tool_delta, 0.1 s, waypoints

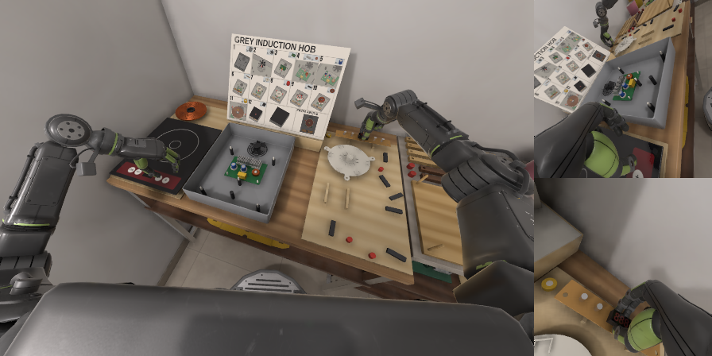R 403 502 570, -1 100 -5, 31 5 95, 14, tips 15 33 124, 24 62 125, 6 62 125, -10 40 63, -21 39 56. L -317 445 338, 2 100 4, -90 4 -43, 37, tips 15 -21 124, 23 -73 125, 7 -72 125, -10 -40 66, -22 -39 60. Base. Head 3 55. Camera 554, 0 82 57, 100 0 0

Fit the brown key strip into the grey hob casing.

R500498443500499499487t503529488i497485494m499485493r500500497l501500498 L500501500500499500501t500500500i500499500m500500500r500500500l500500500 B500500500 E502500
